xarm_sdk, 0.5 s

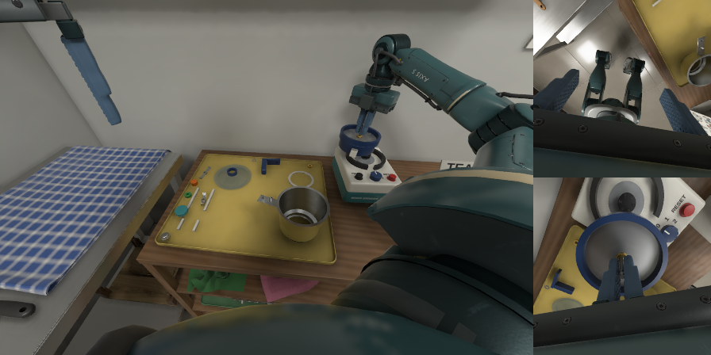R 378 -603 1016, 0 1 -100, -99 -13 0, 7. L 351 33 1225, 0 0 -100, 0 -100 0, 110. Base. Head -35 42. Camera 98 -48 1308, 61 -43 -67, -57 -82 0
right.set_servo_cartesian([377.9, -603.3, 1016.2, -179.9, 0.3, -82.7])
right.set_gripper_position(53)
left.set_servo_cartesian([350.9, 33.4, 1225.4, 179.9, 0.0, 0.1])
left.set_gripper_position(850)
base.move(0.0, 0.0, 0.0)
head.move(-34.9, 42.0)

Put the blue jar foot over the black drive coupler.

right.set_servo_cartesian([361.2, -668.1, 989.6, -180.0, -0.1, -59.4])
right.set_gripper_position(0)
left.set_servo_cartesian([351.0, 33.4, 1225.4, 180.0, 0.0, 0.1])
base.move(0.1, 0.0, 0.0)
